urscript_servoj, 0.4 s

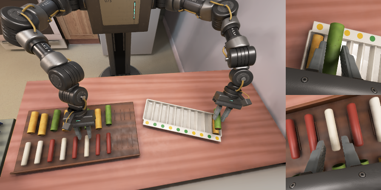R joints 106 22 -118 72 -56 -4 -34, 745 -245 67, 50 -3 -87, -7 -100 0, 31. L joints 108 32 -124 54 -41 24 -77, 788 368 120, 53 -23 -82, -40 -92 0, 27. Torso joints 655. Base. Camera 932 -93 725, -46 19 -87, 21 97 10
servoj([1.8549, 0.3770, -2.0656, 1.2574, -0.9803, -0.0635, -0.5900]) # right
rq_move(184) # right
servoj([1.8893, 0.5618, -2.1655, 0.9433, -0.7085, 0.4104, -1.3373]) # left
rq_move(193) # left
set_torso([0.655])
set_base([0.000, 0.000, 0.0000])

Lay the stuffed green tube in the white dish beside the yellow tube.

servoj([1.8325, 0.3758, -2.0687, 1.2525, -0.9637, -0.0773, -0.5936]) # right
servoj([1.8465, 0.5841, -2.1555, 0.9729, -0.6739, 0.3698, -1.3387]) # left
rq_move(200) # left
set_base([0.000, 0.000, 0.0001])
